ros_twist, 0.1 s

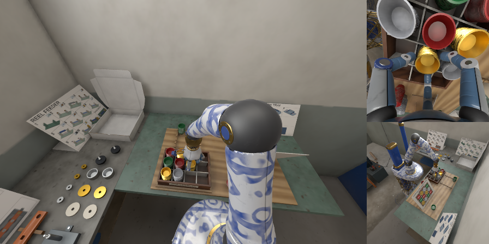R 397 144 913, 0 1 -100, 97 -24 0, 57, tips 0 -37 146, 32 18 146, -32 18 146. Base. Camera 23 158 1567, 73 6 -68, 8 -100 0

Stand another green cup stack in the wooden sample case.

twist: {linear: {x: 0.027, y: -0.024, z: 0.139}, angular: {x: 0.00, y: 0.00, z: 0.00}}
gripper: {position: 0.059}
thumb: {thumb_x: 0.000, thumb_y: -0.019, thumb_z: 0.000}
index: {index_x: 0.014, index_y: 0.010, index_z: 0.000}
middle: {middle_x: -0.016, middle_y: 0.012, middle_z: 0.000}
cmd_vel: {linear: {x: 0.000, y: 0.000}, angular: {z: 0.00}}
